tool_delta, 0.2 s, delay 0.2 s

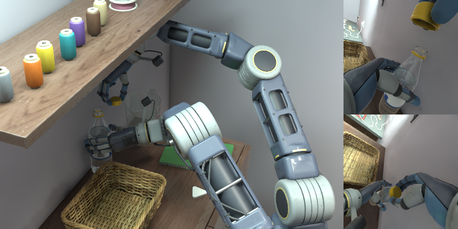R -141 703 1169, 0 100 0, -85 0 -52, 24, tips 13 21 104, 20 58 105, 6 57 105, -8 37 47. L -190 826 1170, -78 29 55, 57 -1 82, 81, tips 13 11 103, 18 -89 104, 4 -90 106, -10 -90 102. Camera 1755, 1 54 84, 100 -2 0

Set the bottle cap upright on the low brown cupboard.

R500500500500500500484t502514496i498491499m500495498r500500500 L500500497t500500500i500500500m500500500r500499500
